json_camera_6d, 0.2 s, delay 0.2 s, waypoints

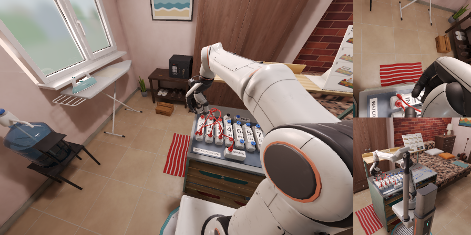R 125 -15 643, 30 87 39, -52 -20 83, 11, tips 24 43 154, 25 90 156, 9 62 105, -14 57 94, -30 55 84. Base. Head 14 43. Camera 1541, 0 -73 -69
{"arm": {"position": [0.125, -0.015, 0.643], "rotation": [-0.801, 0.449, -0.396, -0.521, -0.197, 0.831], "gripper": 0.011, "thumb": [0.024, 0.043, 0.154], "index": [0.025, 0.090, 0.156], "middle": [0.009, 0.062, 0.105], "ring": [-0.014, 0.057, 0.094], "little": [-0.030, 0.055, 0.084]}, "base": [0.000, 0.000, 0.000], "head": [0.236, 0.757]}

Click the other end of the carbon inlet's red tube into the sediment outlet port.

{"arm": {"position": [0.118, -0.008, 0.675], "rotation": [-0.596, 0.774, -0.214, -0.424, -0.078, 0.902], "gripper": 0.010, "thumb": [0.024, 0.044, 0.154], "index": [0.024, 0.090, 0.156], "middle": [0.009, 0.061, 0.105], "ring": [-0.014, 0.057, 0.093], "little": [-0.030, 0.056, 0.084]}, "base": [0.000, 0.000, 0.000], "head": [0.236, 0.757]}
